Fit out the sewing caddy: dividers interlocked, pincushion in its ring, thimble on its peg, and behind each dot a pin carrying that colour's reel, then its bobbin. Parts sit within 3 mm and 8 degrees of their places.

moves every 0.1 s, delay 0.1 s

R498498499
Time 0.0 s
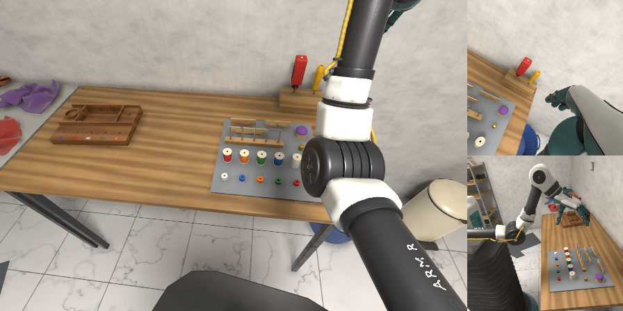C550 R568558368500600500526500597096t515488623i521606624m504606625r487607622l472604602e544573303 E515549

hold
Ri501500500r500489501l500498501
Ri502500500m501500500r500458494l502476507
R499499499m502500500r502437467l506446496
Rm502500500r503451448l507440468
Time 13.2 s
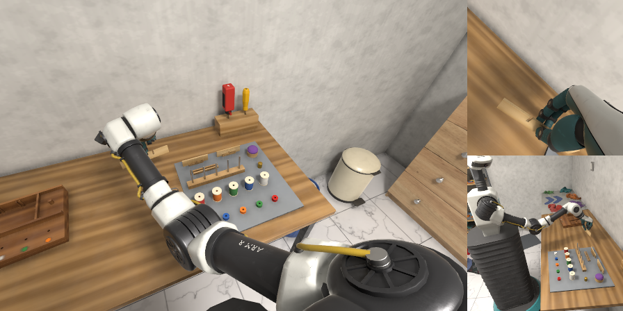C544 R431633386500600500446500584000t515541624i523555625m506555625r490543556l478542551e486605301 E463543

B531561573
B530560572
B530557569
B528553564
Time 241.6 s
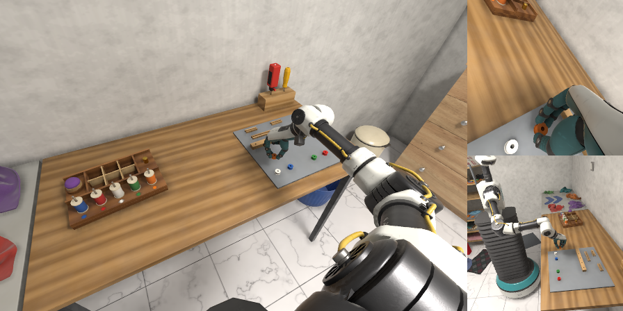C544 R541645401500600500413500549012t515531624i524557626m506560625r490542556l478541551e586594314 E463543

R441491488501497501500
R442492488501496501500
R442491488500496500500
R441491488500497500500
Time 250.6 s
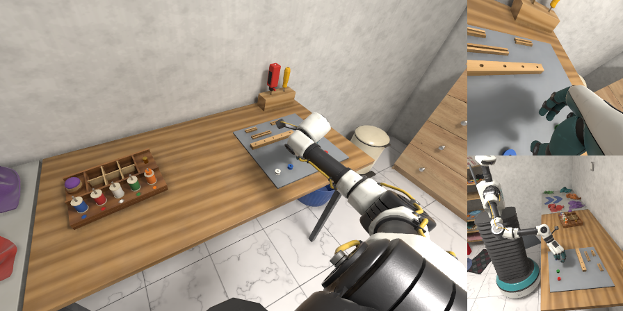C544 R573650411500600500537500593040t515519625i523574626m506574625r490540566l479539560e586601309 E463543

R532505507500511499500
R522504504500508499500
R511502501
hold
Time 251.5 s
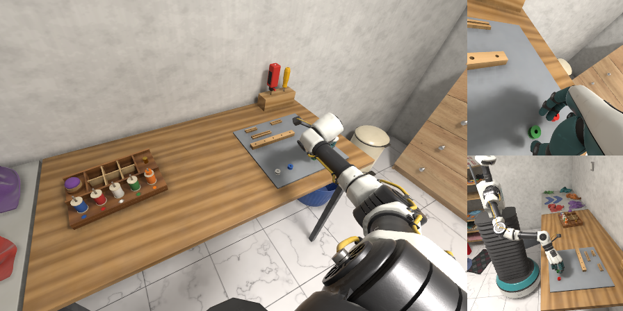C544 R588654415500600500554500584040t515519625i523574626m506574625r490540566l479539560e583601312 E463543

R499511497t500505500i500493500m500495500
R499508498t500505500i500493500m500495500
R499504499t500505500i500493500m500495500
Rt500505500i500493499m500495500
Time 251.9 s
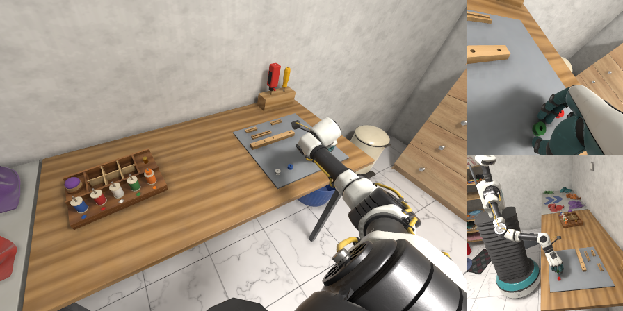C544 R588658414500600500554500584026t515526625i523566626m506568625r490540566l479539560e581603311 E463543

Rt500505500i500493499m500495500
R500498498t500505500i500494500m500495500
Rt500501500i500497500m500495500
Rt500504498i500499499m500499499
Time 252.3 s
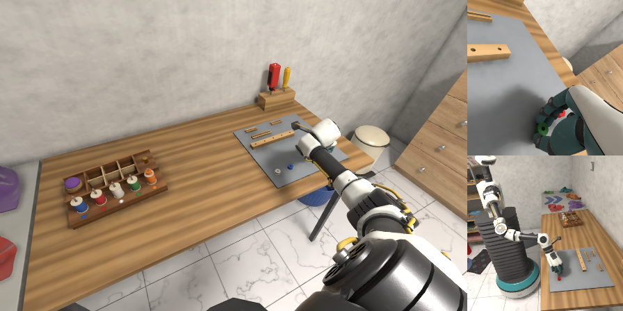C544 R588659414500600500554500584014t515531625i524558626m506562626r490540566l479539560e581604311 E463543

Rt501509497i499498498m500498498r500500498l500500498
Rt501514496i499496498m500496498r500500497
Rt501512497m500495498r500500497l501500497
R498494498i499495498r500500497
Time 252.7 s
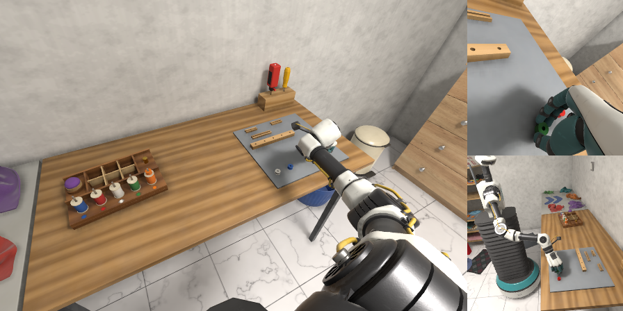C544 R588659414500600500554500584013t515532624i524558625m506562625r490540564l479539558e581603311 E463543

R497488498500499500500t501510497r500500497l501500497
R489482497500496500500m500494497r500500497
R477481493500492500500
R463484489500489500500r500501497l500500498
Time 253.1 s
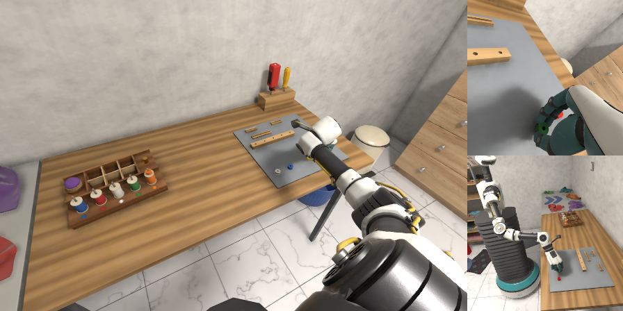C544 R586655414500600500552500585012t515533624i523558625m506562625r490540561l479539555e583602311 E463543

R453486487500485500500
R446489486500483500500
R445491486500483500500m499495498r499501498l500501499
R445492486500483501500
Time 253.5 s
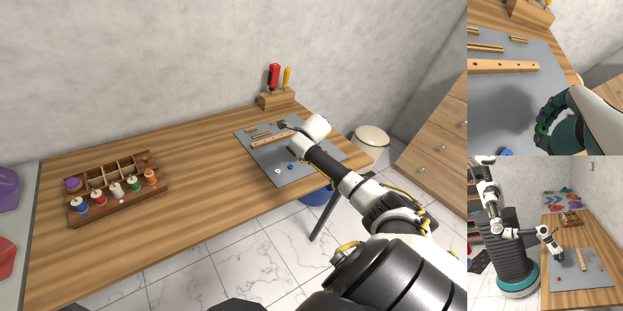C544 R569650409500600501535499594012t515532624i523558625m507561625r491541558l479539553e586602308 E463543

R446491486500483501500
R446491486500482500500r500501499l500501499
R445492486500482500500
R445491486500482500500
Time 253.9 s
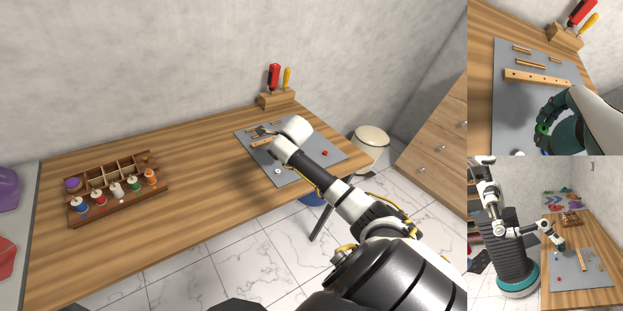C544 R547647403500600501511499599012t515533624i523558625m506561625r490542556l478541552e581609306 E463543

R445491486500483500500
R445492486499483501500
R445492486499483501500
R446491486500483500500
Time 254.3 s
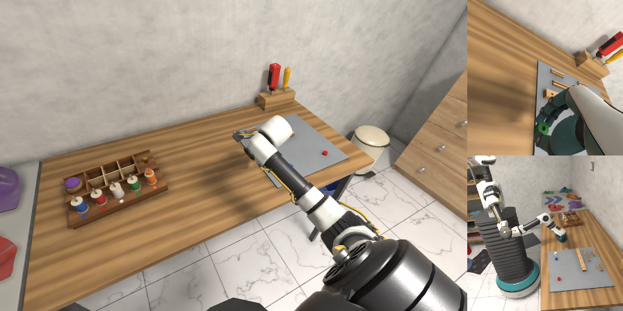C544 R525644398500600501486499599012t515533624i523558625m506561625r490542556l478541551e567618306 E463543

R446491486500483500500
R446491486500483501500
R446491486500483501500
R446491486500483500500
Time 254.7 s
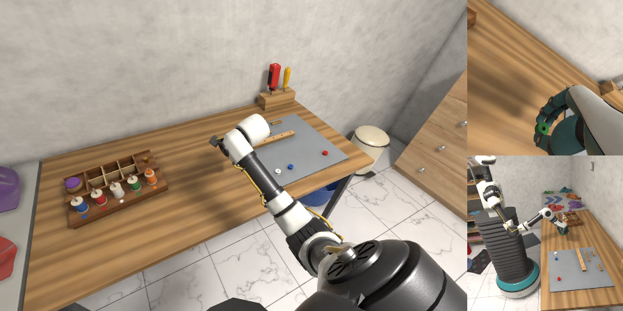C544 R503641392499600500463500593012t515533624i523558625m506561625r490542556l478541551e548624305 E463543

R445492486500482500500
R445491486500482501500t499510497r500501500
R447491485500483501500
R446491485500483501500
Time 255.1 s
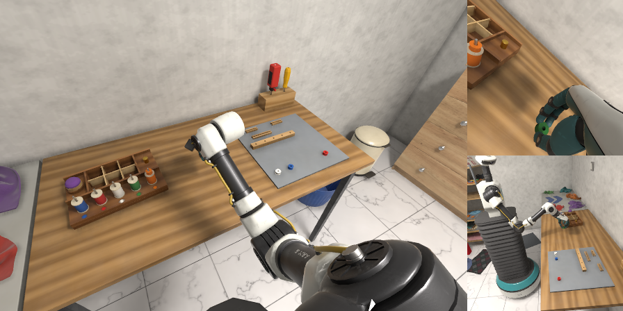C544 R481639387499600500441500581012t515533624i523558625m506561625r490543556l478541551e528625304 E463543

R446491485500483500500
R446491486501483500500
R445491486501483500500
R446492486500483501500
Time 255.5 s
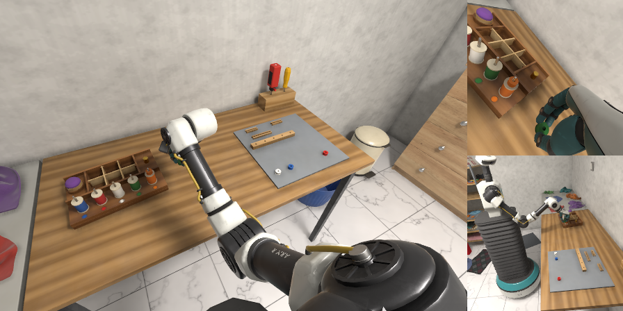C544 R458636382499600500423499564012t514533624i523558625m506562625r490543556l478541551e510620303 E463543

R446492485500483501500
R449494486500483501500
R453495487500485500500
R462498489500488500500
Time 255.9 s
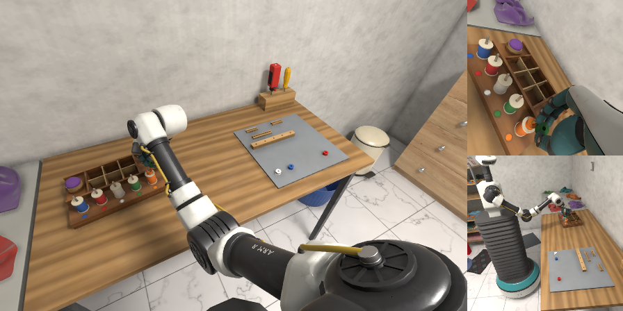C544 R437634376499600499410499543012t514533624i523558625m506562625r490543556l478541551e496612303 E463543

R472501492501491501500
R483502494500495501500
hold
Rt501510497l500501500
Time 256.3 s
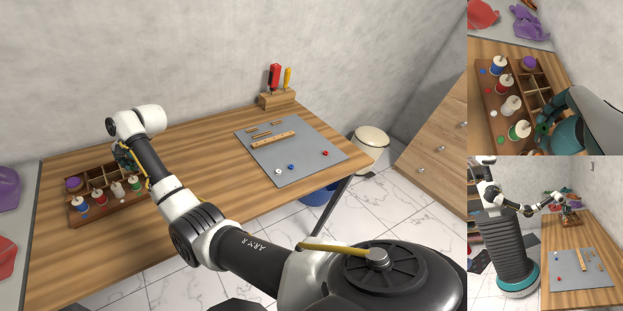C544 R424634373499600499405499531012t514533624i523558625m506562625r490543556l478541551e489606303 E463543

R500498499501500500500
hold
hold
R499500494
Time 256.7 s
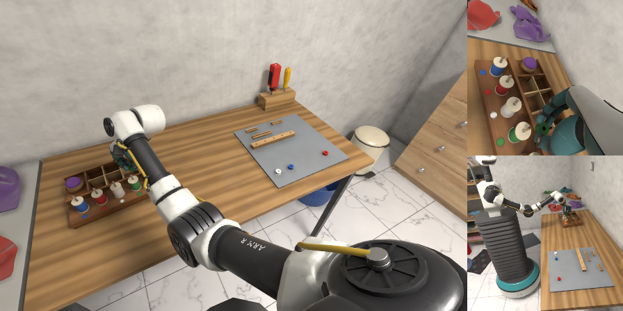C544 R424634373499600500405499531012t514533624i523558625m506562625r490543556l478542551e489606303 E463543

R498502490
R498503488
R499502490
R499503493
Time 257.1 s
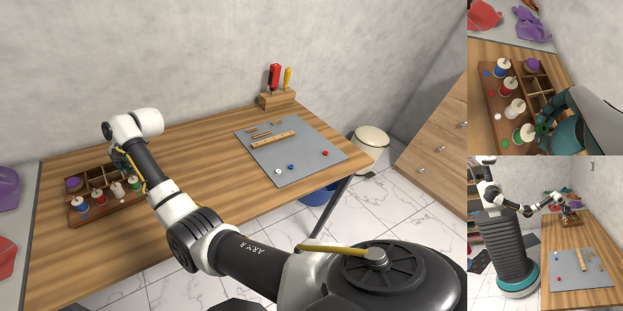C544 R423635370498600500405499531012t514533624i523558625m506562625r490543556l478542551e488607301 E463543

R499502497
R499502500
R499502501
R500502500
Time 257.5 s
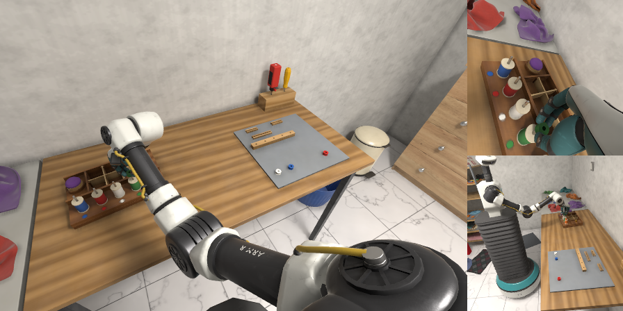C544 R423637369499600499405499531012t514533624i523558625m506562625r490543556l478542551e488608300 E463543

R500501499
hold
hold
hold
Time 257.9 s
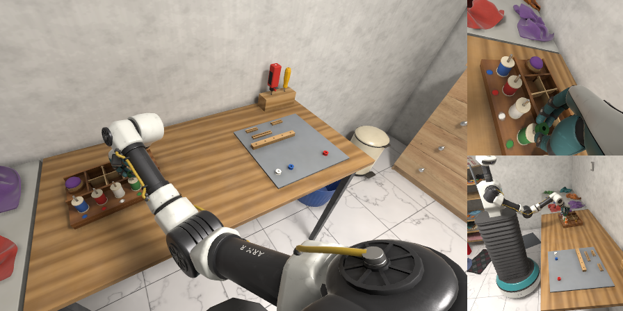C544 R423638369499600500405499531012t514533624i523558625m506562625r490543556l478542551e489608300 E463543

R500503498
R500506498
R500509498
R500508499
R500506499
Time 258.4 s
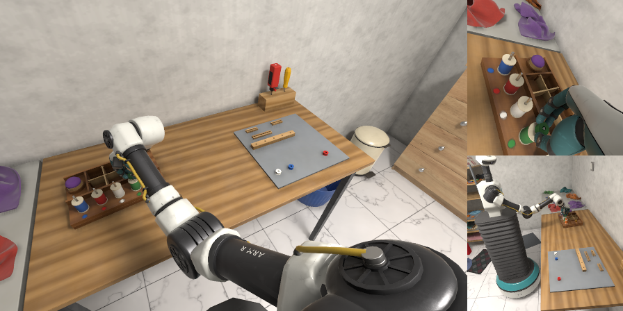C544 R423641369499600500405499531012t514533624i523558625m506562625r490543556l478542551e489609299 E463543

R500504499t502510497
hold
hold
hold
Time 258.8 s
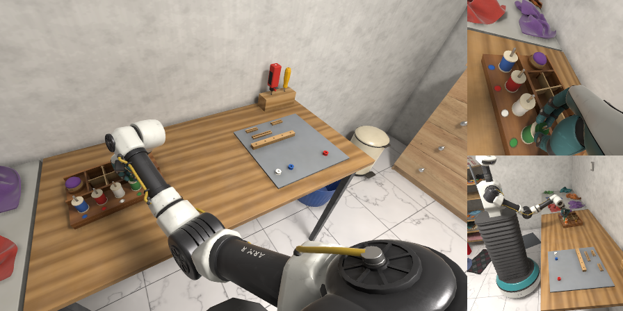C544 R423643369499600500405499531012t515533624i523558625m506562625r490543556l478542551e489609299 E463543

R500498498t501505499i500497499m500497499
Rt499500500i500499500m500499500
R500497498t500498500i500502500m500502500
R500495499t500496500i500504500m500505500
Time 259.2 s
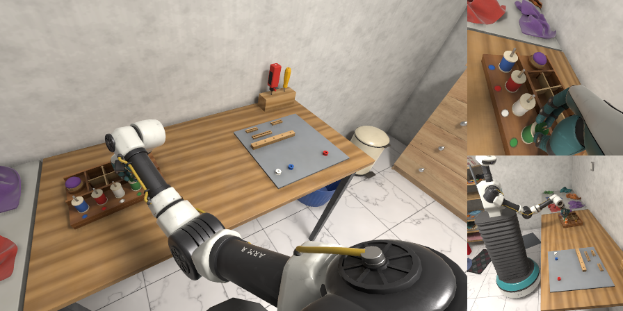C544 R423643369499600500405499531013t515532624i524558625m506562625r490543556l478542551e489610299 E463543

R500487499t500490500i501513500m500511500r500499502l500499501
R502477500t500489500i500513500m500510500r500500504l501498505
R514470503500503500500r500499504l500499503
R529471507500507500500t500497500l501498503
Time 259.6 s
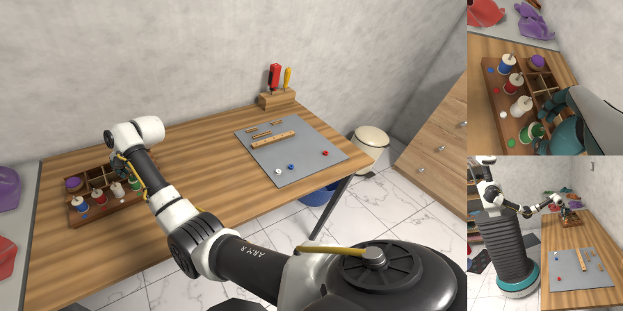C544 R423639369498600500405499531033t515523624i524570625m506572625r490543558l478541553e489609300 E463543

R544480511500511500500r500497504l501498503
R552491513500513500500m501500500r500498504l501499504
R556499515500514499500i500501500r500499504
R555503515499514499500
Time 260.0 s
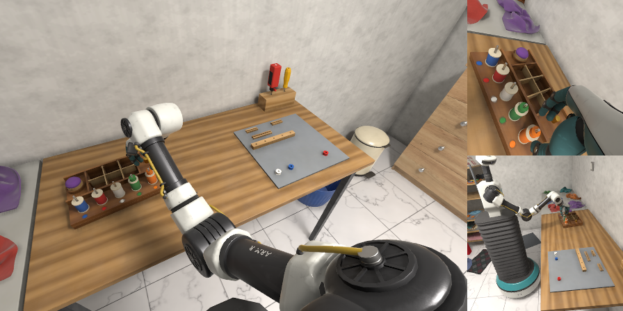C544 R439631374498600500410498543039t515519624i524573625m506574625r490540563l479539558e497614302 E463543

R555505514499514499500l500500501
R555505514500514500500r500500501
R555505514500514500500
R555506515500514499500
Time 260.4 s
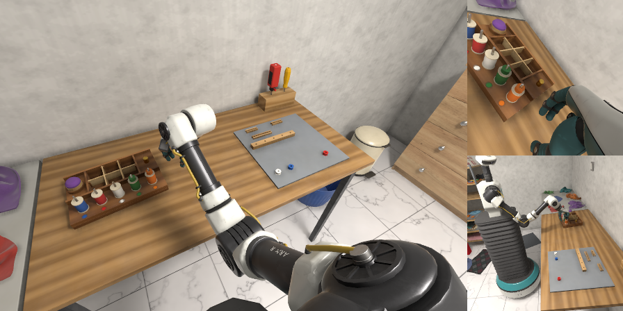C544 R462633380498600500420499561040t515519624i524574625m507574625r490540566l479539559e514621304 E463543

R555507515500514499500
R555506515500514500500
R555506514500514500500
R554506514500514500500
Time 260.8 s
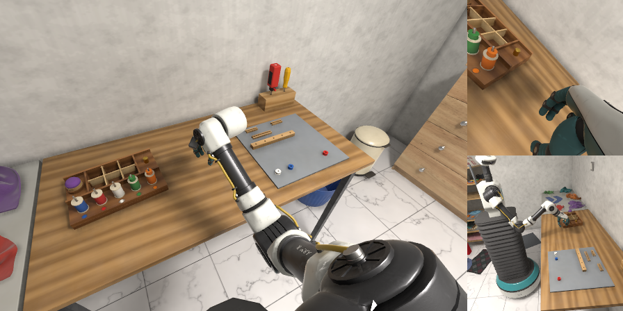C544 R484636387499600500434499575040t515519624i524574625m507574625r490540566l479539560e535623307 E463543

R555506514500514499500
R555506514501513499500
R555506514501513500500
R555506515500514500500
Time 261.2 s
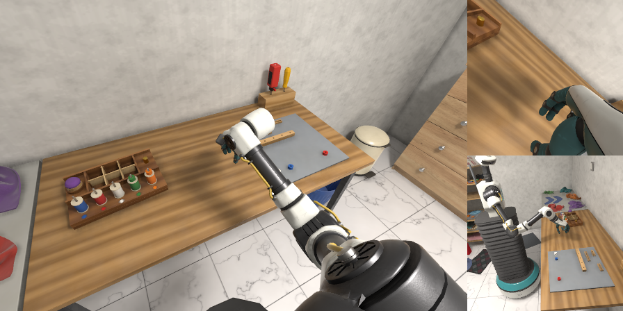C544 R507639394499600500450500586040t515519624i524574625m507574625r490540566l479539560e557620308 E463543

R555506515500514500500
R555506515500514499500
R555506514500514499500
R555505514500514500500
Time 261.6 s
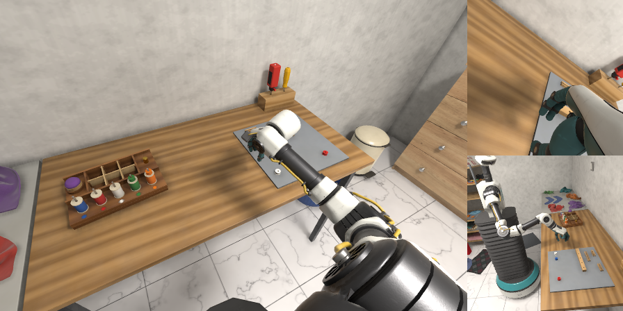C544 R529643400499600500468500595040t515519624i524574625m507574625r490540566l479539560e577610308 E463543

R555506514500514500500
R555506515500514500500
R555506515500514499500
R554505515501514499500
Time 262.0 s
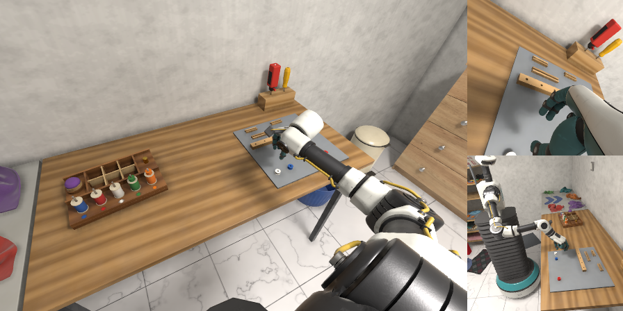C544 R552646407499600500487500599040t515519624i524574625m507574625r490540566l479539560e589598308 E463543

R554506514501514499500
R555506514500514500500
R555506514500514500500
R554506515501514499500
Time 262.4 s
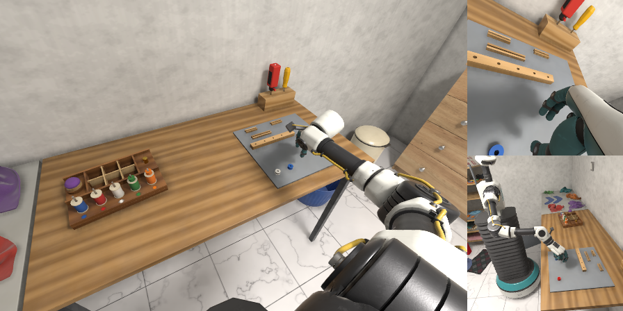C544 R575649413499600500507500600040t515519624i524574625m507574625r490540566l479539560e591594310 E463543

R549507513501513499500
R542506511500511499500
R532505508500508499500
R522504505500506499500
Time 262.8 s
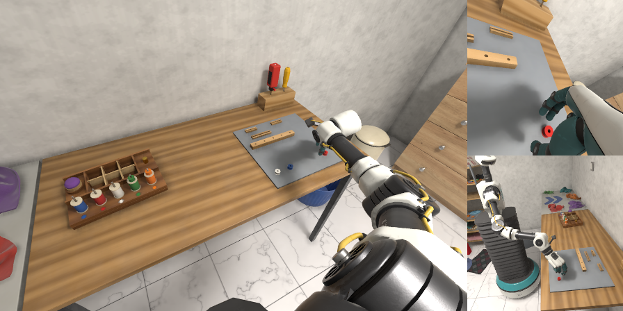C544 R596652419499600500525500597040t515519624i524574625m507574625r490540566l479539560e585595314 E463543

R510502501
hold
hold
hold
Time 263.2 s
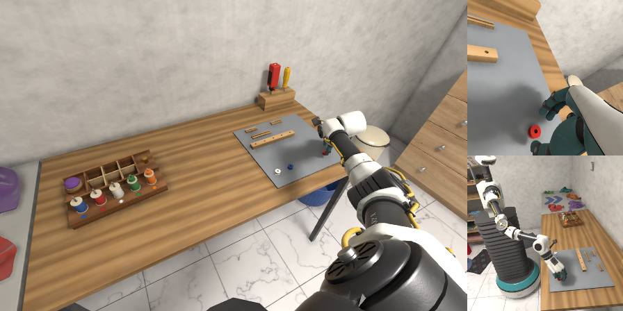C544 R602654421500600500530500595040t515519624i524574625m507574625r490540566l479539560e580595318 E463543

hold
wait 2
R499497497
hold
R499496497
